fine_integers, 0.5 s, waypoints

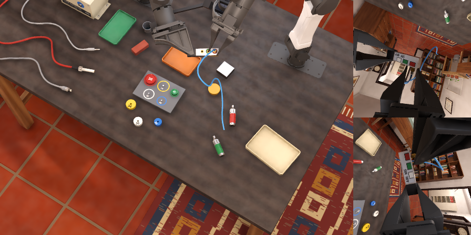R 371 39 329, 68 66 -32, 32 13 94, 21. L 348 101 351, 81 -13 -56, 4 98 -18, 23. Camera 1154 408 1799, -36 -19 -91, -45 89 -1
37083,3877,32939,10161,20423,15486,2135,34814,10143,35111,-630,21771,-2204,2264

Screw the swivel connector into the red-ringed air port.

36940,3728,33088,10348,20191,15250,1138,34808,10142,35111,-914,21807,-1845,2262
